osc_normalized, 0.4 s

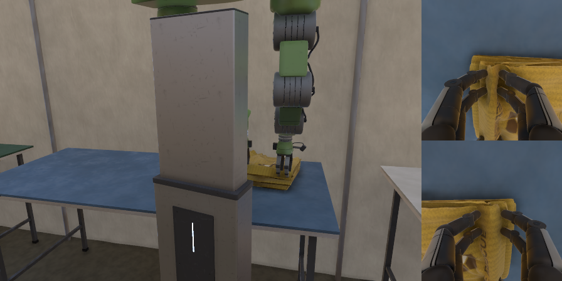R 459 -83 68, 0 0 -100, -100 -9 0, 34, tips 18 -26 147, 18 24 146, -18 23 146, -18 -26 147. L 441 118 69, 0 0 -100, 100 9 0, 18, tips 18 19 147, 18 -15 147, -18 -15 146, -18 17 147. Base. Camera -818 -432 548, 84 48 -24, 49 -87 -2

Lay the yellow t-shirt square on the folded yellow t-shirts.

[-0.010, -0.001, 0.003, 0.000, 0.000, 0.000, 0.11, 0.000, -0.052, 0.000, 0.000, 0.054, 0.001, 0.000, 0.065, -0.002, 0.000, -0.052, 0.000, -0.012, -0.003, 0.004, 0.000, 0.000, 0.000, 0.08, 0.000, 0.099, -0.006, 0.000, -0.099, -0.005, 0.000, -0.117, -0.008, 0.000, 0.108, -0.006, 0.000, 0.000, 0.000]
